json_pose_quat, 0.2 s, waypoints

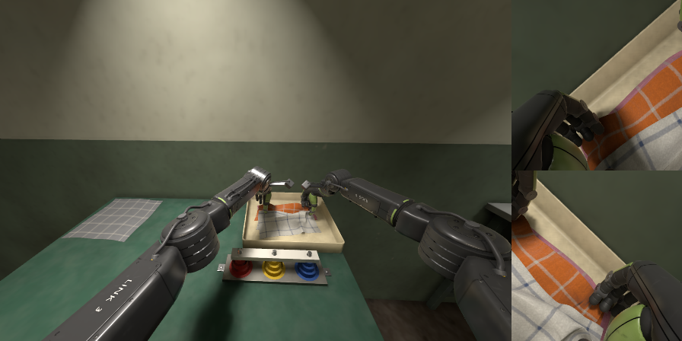R 710 -197 841, -1 7 -100, 97 23 1, 40, tips 15 19 125, 21 74 126, 4 74 125, -12 75 122, -28 77 109. L 716 -20 841, -1 -2 -100, -99 11 0, 40, tips 15 -19 124, 21 -74 125, 4 -75 125, -13 -74 121, -28 -77 109. Base. Camera 117 2 1307, 90 4 -44, 4 -100 0
{"right": {"position": [0.710, -0.197, 0.841], "rotation": [0.025, -0.621, -0.783, -0.023], "gripper": 0.040, "thumb": [0.015, 0.019, 0.125], "index": [0.021, 0.074, 0.126], "middle": [0.004, 0.074, 0.125], "ring": [-0.012, 0.075, 0.122], "little": [-0.028, 0.077, 0.109]}, "left": {"position": [0.716, -0.020, 0.841], "rotation": [0.008, 0.668, -0.744, 0.005], "gripper": 0.040, "thumb": [0.015, -0.019, 0.124], "index": [0.021, -0.074, 0.125], "middle": [0.004, -0.075, 0.125], "ring": [-0.013, -0.074, 0.121], "little": [-0.028, -0.077, 0.109]}, "base": [0.000, 0.000, 0.000]}

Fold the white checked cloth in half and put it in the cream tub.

{"right": {"position": [0.711, -0.197, 0.849], "rotation": [0.025, -0.621, -0.783, -0.024], "index": [0.022, 0.074, 0.126], "middle": [0.004, 0.075, 0.125], "ring": [-0.013, 0.075, 0.122]}, "left": {"position": [0.717, -0.019, 0.848], "rotation": [0.008, 0.669, -0.743, 0.006], "thumb": [0.015, -0.018, 0.124], "little": [-0.027, -0.077, 0.109]}}
